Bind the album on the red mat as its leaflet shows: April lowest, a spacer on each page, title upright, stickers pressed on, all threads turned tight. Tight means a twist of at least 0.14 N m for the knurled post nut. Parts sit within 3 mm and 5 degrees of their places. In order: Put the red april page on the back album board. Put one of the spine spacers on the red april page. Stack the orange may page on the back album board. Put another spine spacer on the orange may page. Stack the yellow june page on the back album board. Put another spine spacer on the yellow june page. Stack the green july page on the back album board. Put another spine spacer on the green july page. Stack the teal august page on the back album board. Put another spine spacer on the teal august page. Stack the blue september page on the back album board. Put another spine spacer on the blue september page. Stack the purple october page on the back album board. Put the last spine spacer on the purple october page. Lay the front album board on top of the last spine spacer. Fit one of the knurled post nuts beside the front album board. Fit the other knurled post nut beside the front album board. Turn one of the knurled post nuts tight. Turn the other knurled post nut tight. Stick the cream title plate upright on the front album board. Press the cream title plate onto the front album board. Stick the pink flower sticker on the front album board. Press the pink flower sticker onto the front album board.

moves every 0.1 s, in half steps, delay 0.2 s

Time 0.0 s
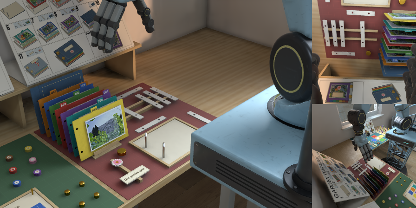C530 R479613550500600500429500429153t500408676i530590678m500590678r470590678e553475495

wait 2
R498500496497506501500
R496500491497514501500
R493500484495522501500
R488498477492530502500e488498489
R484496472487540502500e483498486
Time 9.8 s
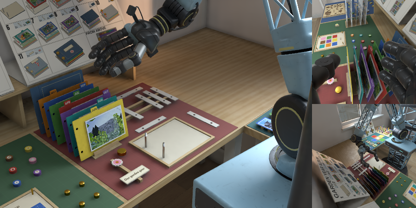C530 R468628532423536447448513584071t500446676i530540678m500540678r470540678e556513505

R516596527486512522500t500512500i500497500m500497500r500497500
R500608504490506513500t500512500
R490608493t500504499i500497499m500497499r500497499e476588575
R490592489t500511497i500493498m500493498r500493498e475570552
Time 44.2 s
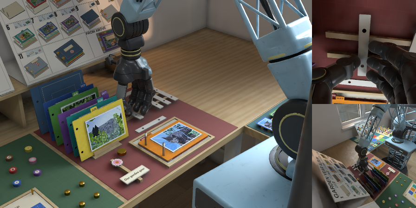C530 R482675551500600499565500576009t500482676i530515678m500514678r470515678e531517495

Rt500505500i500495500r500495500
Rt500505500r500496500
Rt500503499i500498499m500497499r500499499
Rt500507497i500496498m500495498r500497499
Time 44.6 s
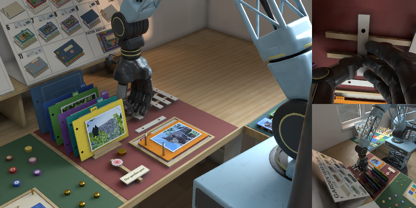C530 R482675551500600499566500576000t500487676i530509679m500509679r470509678e531517495

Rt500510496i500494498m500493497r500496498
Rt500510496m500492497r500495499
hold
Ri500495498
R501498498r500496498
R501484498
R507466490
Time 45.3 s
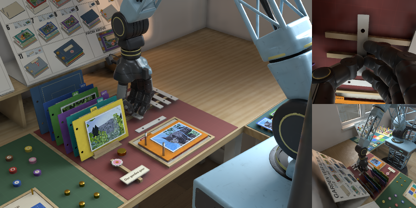C530 R482675551501600499566500576000t500488676i530507678m500508678r470507678e531517495

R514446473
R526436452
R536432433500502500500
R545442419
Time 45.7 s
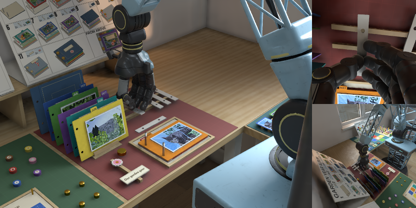C530 R485665546500600500565500576000t500489676i530507678m500508678r470507678e537511488

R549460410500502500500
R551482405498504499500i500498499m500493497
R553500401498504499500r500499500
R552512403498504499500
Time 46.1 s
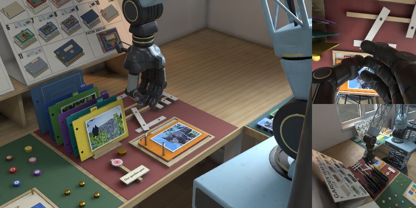C530 R495657528500600500567500574000t500490675i530502676m500509679r470504676e549502473

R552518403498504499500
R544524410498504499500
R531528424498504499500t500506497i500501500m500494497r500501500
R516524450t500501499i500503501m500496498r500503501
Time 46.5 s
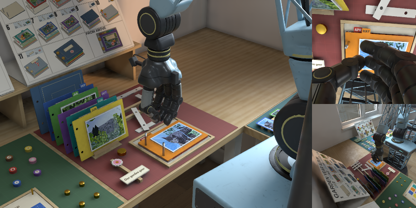C530 R504659511500600500569500573000t500491675i530502676m500509679r470503676e555499465

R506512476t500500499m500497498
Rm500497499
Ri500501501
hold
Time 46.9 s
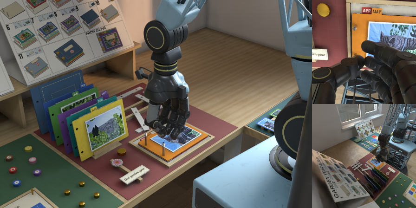C530 R507663502500600500570500572000t500489675i530504677m500509678r470505677e557498462

R498500505
R489496526t500499500i500503501m500500499r500504501
R475492552500498500500t500493501i500509501m500506500r500509501
R461486577t500490501i500513501m500510500r500512501
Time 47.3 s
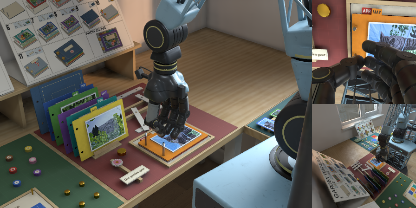C530 R507663503500600499570500572000t500489675i530505678m500509678r470506677e557498462

R454484593500496500500i500511500
R452484599r500506500
R449484600500496500500t500498500m500502500
R449486600
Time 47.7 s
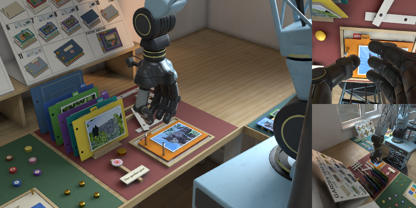C530 R499660519500600499568501573015t500480676i530517678m500518678r470517678e552500469

R452494599502496501500e464528556
R454516593e458536565
R457536586502496501500
R467556564
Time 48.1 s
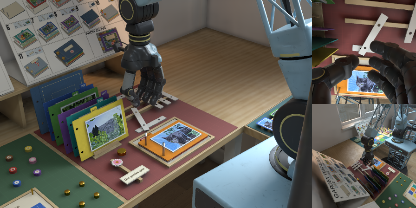C530 R487659541501600499566501575016t500479676i530518678m500519678r470519678e542507483

R480560539
R491540516
hold
hold
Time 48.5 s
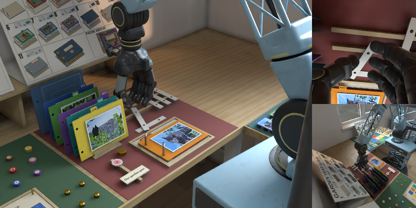C530 R482669551501600498566501575016t500479676i530518678m500519678r470519678e533515493

hold
hold
R506502496503516503500
R515502491504532506500
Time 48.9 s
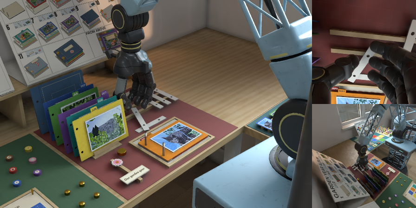C530 R482669551500600499566500575016t500479676i530518678m500519678r470519678e533515493

R521502487507546510500
R522502486508552512500
R519502487506548511500
R516500489505536509500
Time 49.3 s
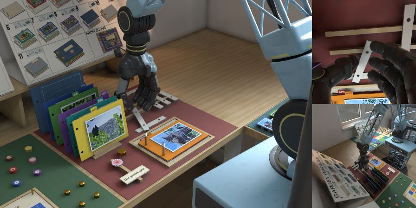C530 R486670549495600504584502554016t500479676i530518678m500519678r470519678e535512488

R509500495503520503500
hold
R500500500
hold
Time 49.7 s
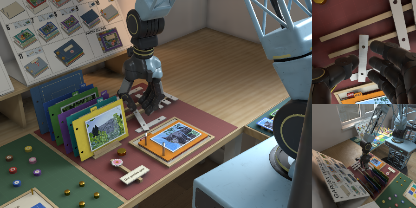C530 R487670547492599507592505539016t500479676i530518678m500519678r470519678e536511485

hold
hold
R499516502
R497530501
R497532501
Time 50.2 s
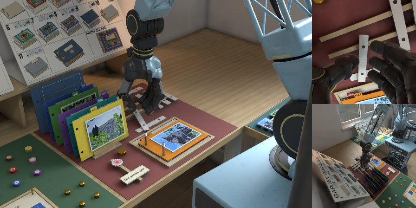C530 R488671547492599507592504539016t500479676i530518678m500519678r470519678e535511486

R500520500
R501508498
R501504498
hold
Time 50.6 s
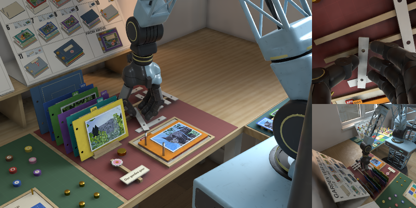C530 R487675548492599507592505539016t500479676i530518678m500519678r470519678e533513488

hold
Rt500504500i500496500m500496500r500497500
Rt500505500i500495500m500494500r500495500
Rt500505500i500495500
Rt500505500i500495500m500494500r500495500
Rt500505500i500495500m500494500r500495500
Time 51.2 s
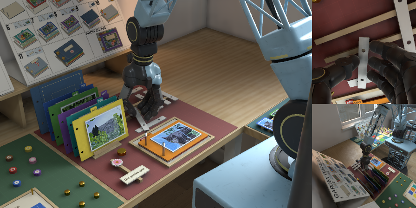C530 R487675547492599507592505539010t500482676i530515678m500515678r470516678e533513488

Rt500505500i500495500m500494500r500495500
Rt500506500i500495500m500500499r500495500
R498502499500498500500t500506500i500500499r500496500
Rt500505498i500497499m500495498r500498499
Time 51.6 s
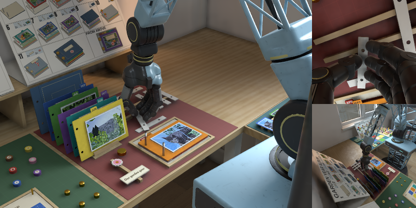C530 R487675548492599507592505539003t500485676i530511678m500511679r470511678e533513488

R500504500t500507496i500495498m500493498r500496498
Rt500509495i500494498m500491498r500495497
Rr500495498
hold
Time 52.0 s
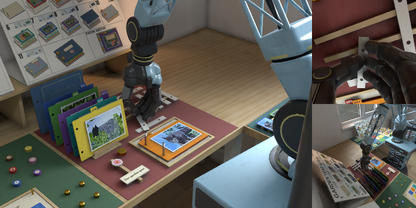C530 R487675548492599507592505540000t500489675i530508678m500509678r470508678e533513488

hold
R498498499
R498488499
R498480499
R500474500
R500480500
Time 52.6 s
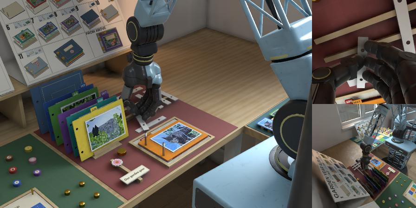C530 R487674548492599507592505540000t500489675i530508678m500508678r470508678e534512487

hold
hold
hold
R509480480500498500500
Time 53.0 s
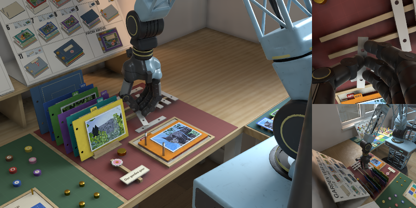C530 R487671547492599507592505540000t500489675i530508678m500508678r470508678e535511486

R517460457499494497500
R525444434499490497500
R527448424497486497500
R533464412496478494500
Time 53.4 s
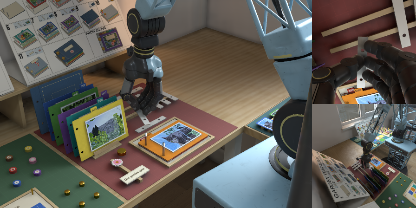C530 R490666542493599507591504542000t500489675i530508678m500508678r470508678e541506478

R533482405495470491500
R534500404493464490500
R533508405491464490500
R525516419493470490500
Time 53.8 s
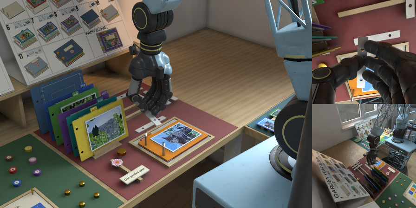C530 R496659524495600504582501557000t500489675i530508678m500508678r470508678e550500468

R512522438494478493500
R504516467
R501506487
hold
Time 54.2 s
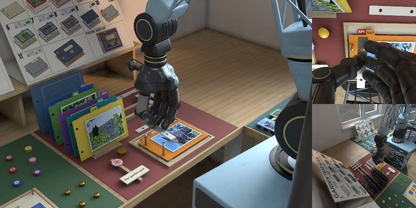C530 R500663509500600500570500571000t500489675i530508678m500508678r470508678e551500465

hold
hold
R490502489
R480504480
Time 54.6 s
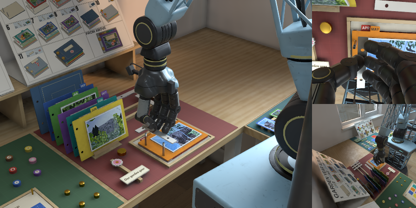C530 R501663509500600499570500571000t500489675i530508678m500508678r470508678e551500465

R481508483
R492514494
R500526500
R500536500
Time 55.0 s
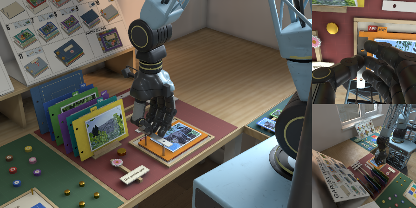C530 R498665506501600500570500571000t500489675i530508678m500508678r470508678e549500465

R500544500
R500544500
R501530498
hold
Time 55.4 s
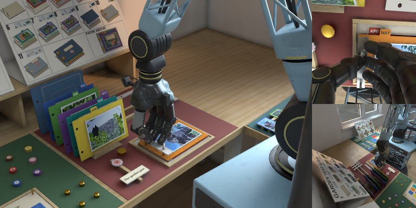C530 R498673506501600499570500571000t500489675i530508678m500508678r470508678e542504470

hold
hold
hold
R500498500t500502499i500502501m500500501r500502501
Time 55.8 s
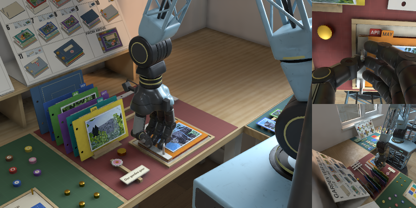C530 R498674506500600499570500571000t500489675i530508678m500508678r470508678e541504471

R499496502t500473506i500525506m500528506r500524506
R499494502t500451505i500556503m500552504r500556503
R502490501t500439502i500566499m500559500r500566499
R504474502t500449497i500554496m500551497r500554496
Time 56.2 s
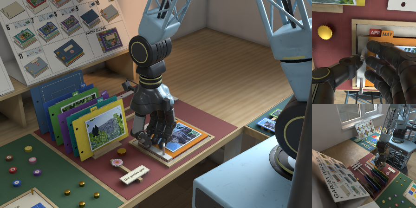C530 R497673506500600499570500572031t500471680i530526682m500525682r470526682e541504470

R500452500500498500500t500467495i500530495m500535494r500530495
R487430490498486504500t500482495i500510497m500517495r500511497
R474428480497474507500i500503499m500507498r500503499
R456442472492460512500
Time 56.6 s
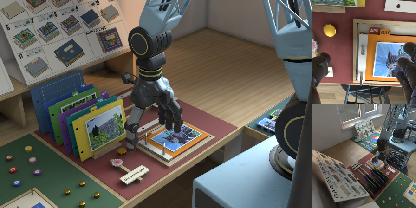C530 R497667505500600500569500572130t500424678i530579679m500577679r470578679e545502467

R443456461491448516500m500499500
R440466458489442519500
R440468458489442519500t500499500
R438466457489442519500
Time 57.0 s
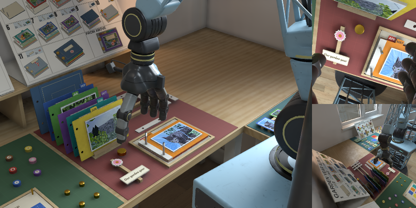C530 R486655498491599493539510592138t500419676i530580678m500580678r470580678e556498462

R436468456489442519500
R438468457488442521500
R437468459488442521500
R435468460489442519500
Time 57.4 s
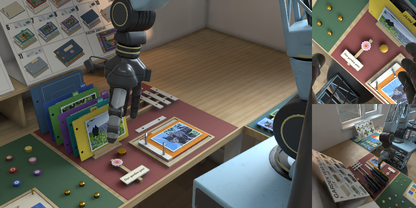C530 R474648489483597481497519598138t500418676i530580678m500579678r470580678e556498464

R435468458489440519500
R435470458489440519500
R437472459489442519500e473516541
R445488460490450517500
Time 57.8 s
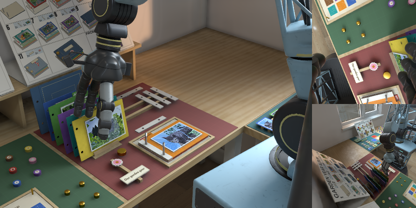C530 R463642481482593469460522589138t500418676i530579678m500579678r470580678e553499467

R460510467490460513500
R484528482492476508500
R503534499496490505500
R518522513
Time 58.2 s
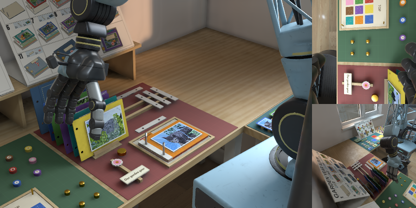C530 R453642473485589457430522568138t500418676i530579678m500579678r470580678e545504476

R522508519
R523500523
R522500520
R514502513
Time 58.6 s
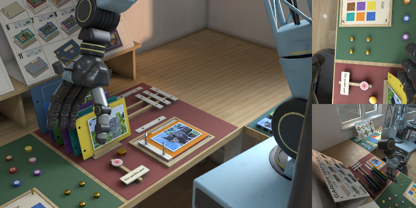C530 R456644476484588456430521568138t500418676i530579678m500579678r470580678e546504478

hold
hold
hold
R493468501t500502500i500498500m500498500r500498500
